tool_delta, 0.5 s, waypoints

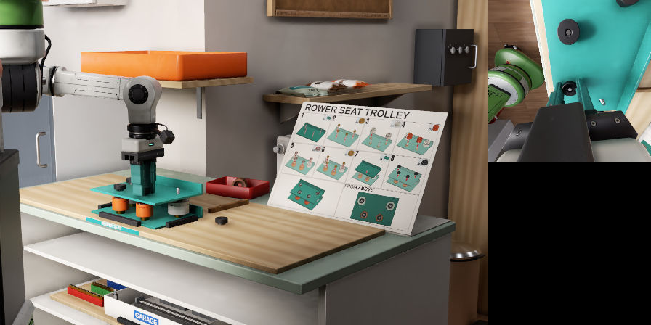R -233 360 1686, 0 100 0, 55 0 84, 27. Base. Camera 449, 0 17 98, 100 0 0

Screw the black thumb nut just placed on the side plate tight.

R499501500500500584488 B500500500
